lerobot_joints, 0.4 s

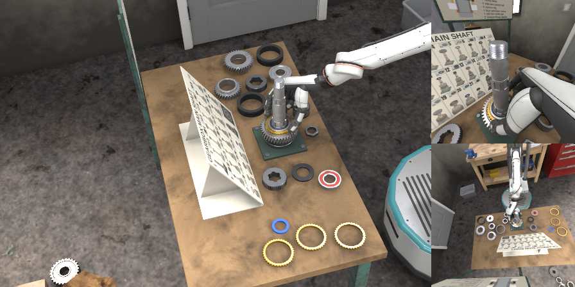R joints 3 10 97 -34 32 74, 773 -40 102, 47 33 -82, 57 -82 0, 54, tips 21 15 177, 21 118 178, 9 62 105, -14 57 94, -30 56 84. Torso joints 237. Camera 1066 1255 1510, -4 -66 -75, -98 15 -9
{"j1.pos": 2.8, "j2.pos": 9.8, "j3.pos": 97.4, "j4.pos": -33.7, "j5.pos": 31.7, "j6.pos": 74.3, "grip.pos": 39, "thumb_x.pos": 21.2, "thumb_y.pos": 14.9, "thumb_z.pos": 176.7, "index_x.pos": 20.9, "index_y.pos": 117.8, "index_z.pos": 178.0, "middle_x.pos": 8.9, "middle_y.pos": 62.1, "middle_z.pos": 104.9, "ring_x.pos": -13.8, "ring_y.pos": 57.1, "ring_z.pos": 93.9, "little_x.pos": -30.1, "little_y.pos": 55.8, "little_z.pos": 84.5, "t1.pos": 237.3}

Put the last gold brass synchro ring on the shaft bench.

{"j1.pos": 3.1, "j2.pos": 9.7, "j3.pos": 97.5, "j4.pos": -33.2, "j5.pos": 31.5, "j6.pos": 73.7, "grip.pos": 40, "thumb_x.pos": 21.3, "thumb_y.pos": 14.3, "thumb_z.pos": 176.7, "index_x.pos": 20.9, "index_y.pos": 118.0, "index_z.pos": 178.0, "middle_x.pos": 8.9, "middle_y.pos": 62.2, "middle_z.pos": 105.0, "ring_x.pos": -13.9, "ring_y.pos": 57.1, "ring_z.pos": 94.1, "little_x.pos": -30.5, "little_y.pos": 55.8, "little_z.pos": 84.0, "t1.pos": 237.3}
